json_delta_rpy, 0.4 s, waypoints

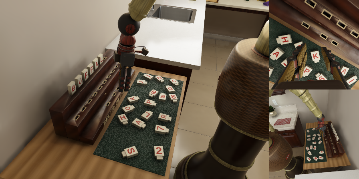R 533 388 122, 9 0 -100, 79 -61 7, 42. Camera 76 970 645, 45 -67 -60, -81 -59 5

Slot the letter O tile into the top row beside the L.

{"arm": {"position": {"x": -48.4, "y": 29.4, "z": -72.1}, "rotation": {"roll": -16.5, "pitch": 17.2, "yaw": 13.9}}}
